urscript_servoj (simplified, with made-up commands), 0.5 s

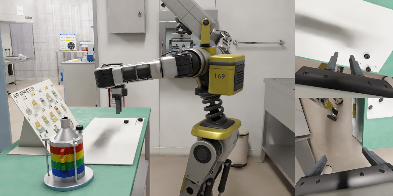R joints 136 71 -100 111 -63 115 -83, 330 -330 372, 0 0 -100, 79 61 0, 110. L joints 79 40 -85 105 -98 91 94, 427 151 115, -1 1 -100, 50 -86 -1, 36. Torso joints 466. Base. Camera -503 1298 496, 54 -82 -21, -84 -55 -1
right: servoj([2.3652, 1.2371, -1.7456, 1.9316, -1.1034, 2.0098, -1.4504])
right: rq_move(0)
left: servoj([1.3807, 0.7052, -1.4833, 1.8272, -1.7120, 1.5838, 1.6426])
left: rq_move(172)
set_torso([0.466])
set_base([0.000, 0.000, 0.0000])

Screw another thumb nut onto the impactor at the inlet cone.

left: servoj([1.3055, 0.3438, -1.4833, 1.4906, -1.8165, 1.5591, 2.4455])
left: rq_move(165)
set_base([0.000, 0.000, -0.0003])
